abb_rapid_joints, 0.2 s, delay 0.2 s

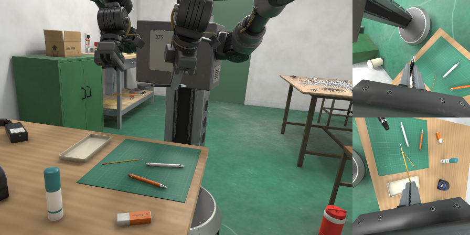R joints 130 2 -126 101 -42 9 -97, 575 -1 173, 38 19 -91, 87 26 42, 2. L joints 123 26 -119 92 -62 57 107, 492 158 201, -37 -33 -87, 72 49 -49, 8. Torso joints 622. Camera 1163 423 321, -89 -34 -29, -37 93 6
T_ROB_R: MoveAbsJ [129.9,1.8,-125.7,100.5,-41.8,9.4,-96.6], vmax, fine, tool0;
T_ROB_R: g_MoveTo 1.6;
T_ROB_L: MoveAbsJ [123.0,25.5,-119.5,91.9,-61.8,57.3,106.8], vmax, fine, tool0;
T_ROB_L: g_MoveTo 7.7;
Set_torso [622.3];

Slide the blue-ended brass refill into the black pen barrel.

T_ROB_R: MoveAbsJ [131.9,4.7,-126.1,101.2,-37.1,8.6,-111.7], vmax, fine, tool0;
T_ROB_R: g_MoveTo 0.0;
T_ROB_L: g_MoveTo 0.0;
